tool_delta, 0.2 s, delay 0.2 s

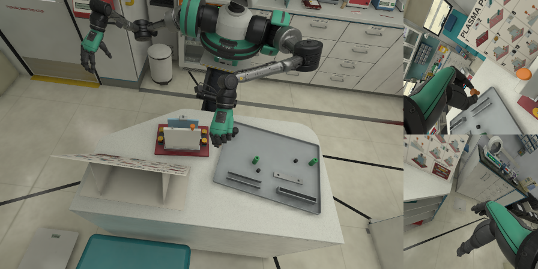R -406 647 794, 0 100 1, -45 1 -89, 96, tips 15 -12 123, 21 106 124, 4 106 125, -13 107 122, -28 104 102. L 115 660 408, 21 97 -14, 34 6 94, 7, tips 15 -31 124, 15 -60 126, 7 -45 63, -10 -43 55, -22 -42 51. Base. Camera 868, 7 83 55, 100 -8 0

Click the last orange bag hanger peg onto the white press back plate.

R500500500500500500500t500500500 L597498447503502517493t501492498i501508498m500500500r500500500l500500500 B500500500
